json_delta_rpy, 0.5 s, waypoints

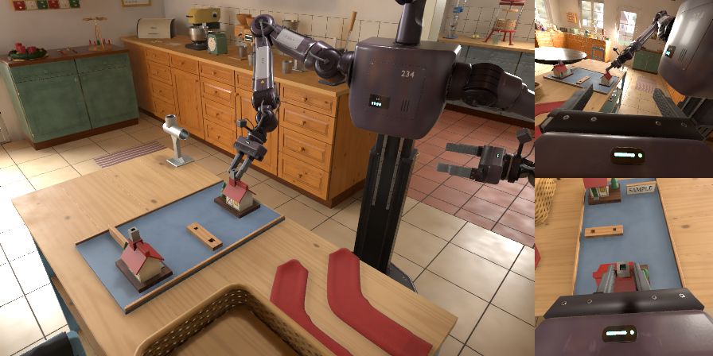R 399 -407 139, 69 -18 -71, -25 -97 0, 31. L 312 196 318, -4 -100 -7, -100 4 6, 110. Base. Camera 1241 212 712, -75 -44 -50, -51 86 1

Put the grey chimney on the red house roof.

{"right": {"position": {"x": -9.5, "y": -2.7, "z": 45.5}, "rotation": {"roll": 1.2, "pitch": 4.3, "yaw": 0.3}}, "left": {"position": {"x": -0.2, "y": 0.1, "z": 0.1}, "rotation": {"roll": 0.0, "pitch": -0.1, "yaw": 0.0}}, "base": {"forward": 0.0, "left": -0.1, "turn_left": 0.0}}
